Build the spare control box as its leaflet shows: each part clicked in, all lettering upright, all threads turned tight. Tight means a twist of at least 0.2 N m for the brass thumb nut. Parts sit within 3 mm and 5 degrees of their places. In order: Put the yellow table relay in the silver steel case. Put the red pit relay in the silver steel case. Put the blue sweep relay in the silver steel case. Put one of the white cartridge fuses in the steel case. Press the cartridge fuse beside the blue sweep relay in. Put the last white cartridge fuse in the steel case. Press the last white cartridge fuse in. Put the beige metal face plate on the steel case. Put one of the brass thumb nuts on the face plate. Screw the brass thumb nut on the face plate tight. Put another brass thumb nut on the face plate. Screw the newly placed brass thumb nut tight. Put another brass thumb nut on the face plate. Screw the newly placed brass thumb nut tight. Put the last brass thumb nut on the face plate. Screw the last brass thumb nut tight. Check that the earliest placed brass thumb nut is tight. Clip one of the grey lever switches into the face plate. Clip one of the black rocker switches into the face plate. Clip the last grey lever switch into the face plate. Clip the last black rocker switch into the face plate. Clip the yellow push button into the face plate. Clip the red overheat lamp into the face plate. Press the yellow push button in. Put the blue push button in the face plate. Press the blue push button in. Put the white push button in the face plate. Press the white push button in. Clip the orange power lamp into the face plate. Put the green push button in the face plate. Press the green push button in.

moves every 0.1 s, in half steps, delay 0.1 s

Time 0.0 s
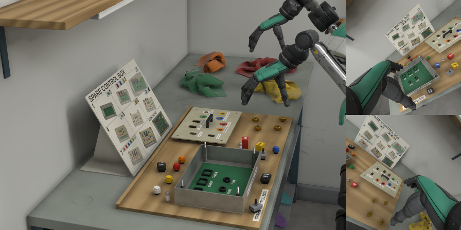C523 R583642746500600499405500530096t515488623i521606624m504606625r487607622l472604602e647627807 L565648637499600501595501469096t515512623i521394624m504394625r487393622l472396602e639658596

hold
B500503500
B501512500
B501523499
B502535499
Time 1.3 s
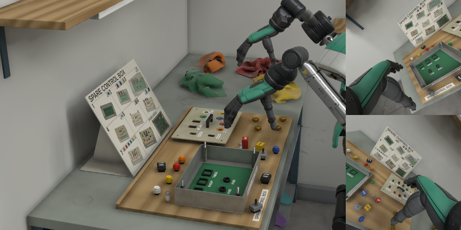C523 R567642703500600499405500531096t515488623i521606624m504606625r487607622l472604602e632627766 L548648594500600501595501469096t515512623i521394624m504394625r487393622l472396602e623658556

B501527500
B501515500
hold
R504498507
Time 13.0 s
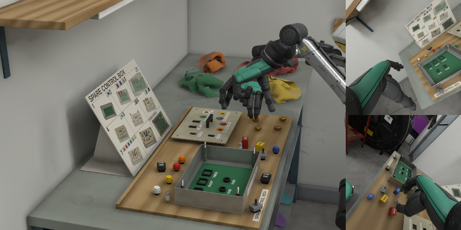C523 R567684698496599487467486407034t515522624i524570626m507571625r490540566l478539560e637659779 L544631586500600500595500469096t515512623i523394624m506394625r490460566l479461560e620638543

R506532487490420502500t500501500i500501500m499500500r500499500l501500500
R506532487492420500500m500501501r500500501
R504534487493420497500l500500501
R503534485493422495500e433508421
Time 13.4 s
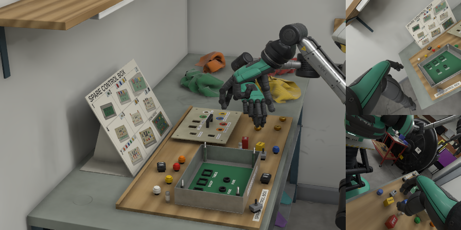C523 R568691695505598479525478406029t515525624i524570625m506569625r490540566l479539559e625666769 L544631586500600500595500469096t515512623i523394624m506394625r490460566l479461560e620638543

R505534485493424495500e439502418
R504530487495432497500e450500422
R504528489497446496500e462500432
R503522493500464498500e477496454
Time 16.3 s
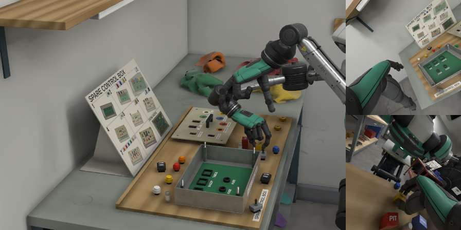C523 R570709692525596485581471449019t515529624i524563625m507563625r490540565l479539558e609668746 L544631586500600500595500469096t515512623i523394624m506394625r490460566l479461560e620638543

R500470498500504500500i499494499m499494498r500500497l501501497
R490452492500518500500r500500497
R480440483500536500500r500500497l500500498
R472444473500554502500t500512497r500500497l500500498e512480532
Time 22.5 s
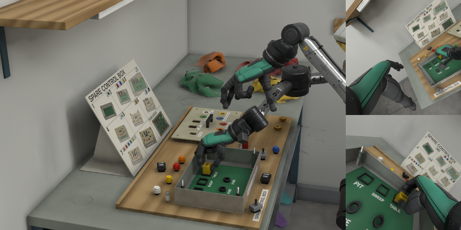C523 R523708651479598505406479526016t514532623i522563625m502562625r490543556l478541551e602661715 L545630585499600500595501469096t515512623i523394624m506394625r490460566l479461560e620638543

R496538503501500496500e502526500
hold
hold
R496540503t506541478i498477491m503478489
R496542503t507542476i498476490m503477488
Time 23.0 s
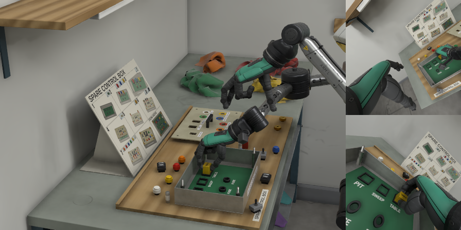C523 R523708651479598505406479526016t515532623i522563625m502562625r490543556l478541551e602664716 L545630586499600500595501469096t515512623i523394624m506394625r490460566l479461560e620638543

Rt507543476
R496544503
Ri493477491
hold
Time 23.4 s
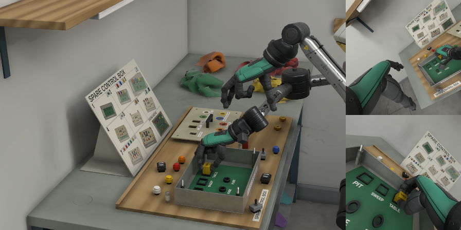C523 R523708652479598505406479526015t516532623i528563625m503561624r490543556l478541551e602664716 L546630586499600500595501469096t515512623i523394624m506394625r490460566l479461560e620638543

hold
R494542501
hold
R494540501t504533484i496481493m502481491
R498522500t501512496i499493498m501493498
R500506500t500499500i501500500m499500500
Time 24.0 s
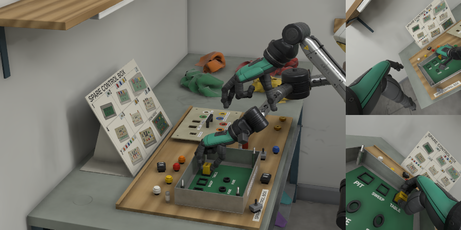C523 R523708652479598505406479526015t515533623i525564625m503562625r490543556l478541551e602664715 L546630586499600500595501469096t515512623i523394624m506394625r490460566l479461560e620638543

R500502500i501501500m499500500
R500500500t500499500i500502500m499501500
R500498500t500499500i500502500m500502500
R500494500t500498500i500502500m500503500
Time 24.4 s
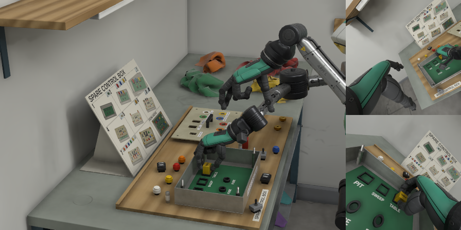C523 R523708652481598505405481526020t515530623i525566625m503564625r490543556l478541551e601664716 L544631585500600500595500469096t515512623i523394624m506394625r490460566l479461560e620638543

R500488500
R500482500m500500499
R500478500t500498501i499500500m502500500r500498503l500499504
R502476500m503501500r500497504l500499503
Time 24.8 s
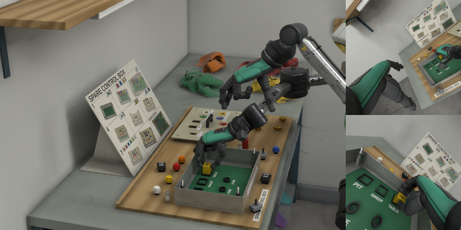C523 R523705652481598505405480526024t515528623i525568625m503566625r490543556l478541551e601663716 L544630585500600500595500469096t515512623i523394624m506394625r490460566l479461560e620638543

R502484500i499500500r500498506l501498505
Rl500500503
Rm501500500l500500503
Rr500500502l500500503
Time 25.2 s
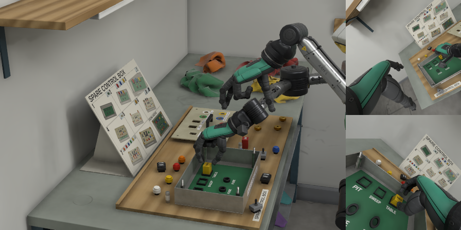C523 R523702652481598505405480526026t515526624i524568625m505567625r490540562l478540556e601662716 L545630585500600500595500469096t515512623i523394624m506394625r490460566l479461560e620638543

R500498502r500500502l501500502 L500502502t500497501i500506501m500503500
R501488504r500500502 L502506512500504500500t500492501i500511501m500508500
R500474510500502498500r500500502l501500501 L503514526500510500500t500488501i501514501m500512500
R497458535499508496500e500472518 L506528550500518500500t500489500i501512500m500512500
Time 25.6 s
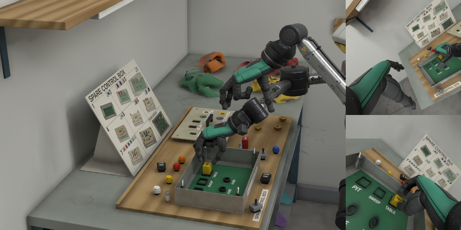C523 R523701652481598505405480526026t515526624i524568625m506567625r490540564l479540558e601661716 L545631586500600500595500468095t515509624i523401625m506397625r490460566l479461560e619639543

R494450564499516494500l500499501e501452536 L510542573500526500500t500488500i500511500m500512500
R493448589497522495500e501452549 L512550589500532500500t500488500i500511500m500512500
R494454603496524493500e507456558 L513556597502534500500t500486500i500511500m500512500
R493456609496526491500e511458557 L514556599502534500500t500488500i500510500m501512500
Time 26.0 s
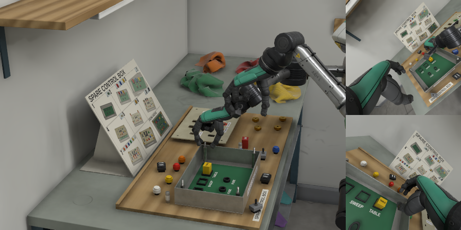C523 R523691664485599506408484536026t515526624i524568625m506567625r490540566l479539560e602653723 L546639601500600500587500451063t515493624i524417626m506413625r490460566l479461560e617641543

R493460611496526491500e513468555 L514556599502536500500t500491500i500505500m501505500
R493464609496526491500 L514556599502536500500t500498500i500503500m500505500
R493464611496526491500 L514556599502536500500t500498500m500503500
R493468611496526493500 L514558599502534500500i500503500r500500499
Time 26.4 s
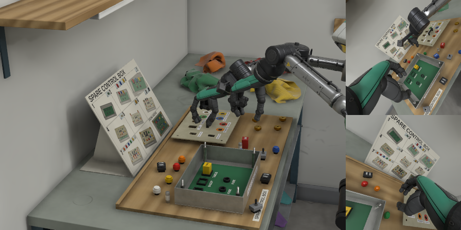C523 R522682688492600504416491553026t515526624i524568625m506567625r490540566l479539560e605646735 L549652622500600500571500430042t515481624i524426626m507424625r490460566l479461560e616635545

R493470609495526493500 L514556599502534502500t500493499i500505499m500504499r500500498l500500498
R494474595495522493500e514488532 L514556599502536502500t500499500i500501500m500501500r500499500l500501500
R495480576497518495500e513484522 L512556600502536500500i500498500r500500501l500500501
R496486552499512496500 L512558600502534500500r500500501
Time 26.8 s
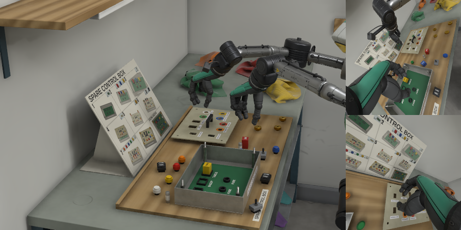C523 R521676711498600501427498568026t515526624i524568625m506567625r490540566l479539560e608644744 L553664644500600499551500414034t515478624i524430625m506428625r490460565l479461559e610623553

R498492531500508498500 L512558600502534502500t500501500
R499496515 L511558598504536501500
R501498504 L511556598504536499500
L512558600502536500500
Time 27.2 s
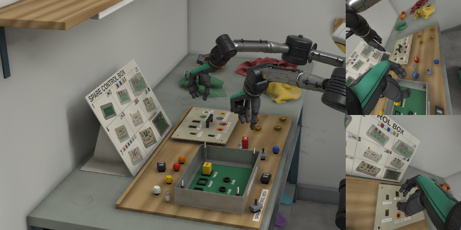C523 R521674719500600500432500573026t515526624i524568625m506567625r490540566l479539560e609643746 L555677665500600499526499404038t515480624i524427625m506427625r490460566l478461560e597616568

L512558600502536502500e424526580
L514558599502534502500e421554575
R500500500 L513558595502532502500e427568574
L510552582502528502500e445558570
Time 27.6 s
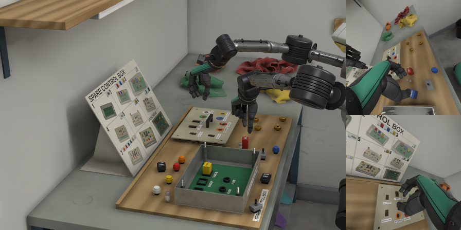C523 R521674719500600500431500573026t515526624i524568625m506567625r490540566l479539560e609643746 L559689687500600499500499400038t515480624i524427625m506427625r490460566l478461560e581621585

L507542566502524500500e458556557
L505528544502516502500e470554532
L505522524502508502500e482548512
L502510510e491528504
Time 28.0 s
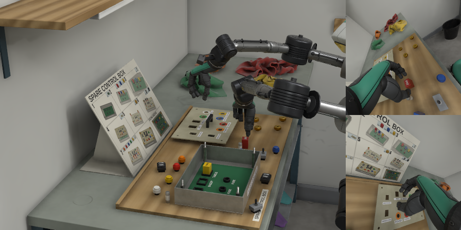C523 R521674719500600500431500573026t515526624i524568625m506567625r490540566l479539560e609643746 L560699701500600499483499402038t515480624i524427625m506427625r490460566l478461560e571633598

Le496510503
L498498500
hold
hold
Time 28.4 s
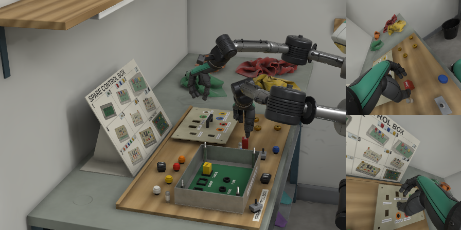C523 R521674719500600500431500573026t515526624i524568625m506567625r490540566l479539560e609643746 L560700702499600500481500402038t515480624i524427625m506427625r490460566l478461560e570637598

L496500501
L493500504e495516505
L493504505500502498500e494522501
L495512503e494524501
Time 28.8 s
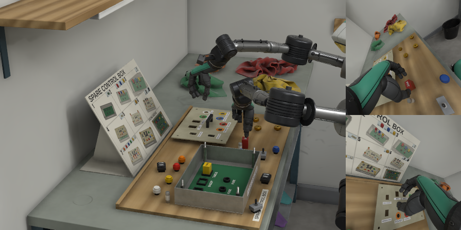C523 R521674719500600500431500573026t515526624i524568625m506567625r490540566l479539560e609643746 L559700703500600500481500402038t515480624i524427625m506427625r490460566l478461560e570638598

L496518503e494526501
L496520501e496524499
L498524500e496520501
L500522500e498516498
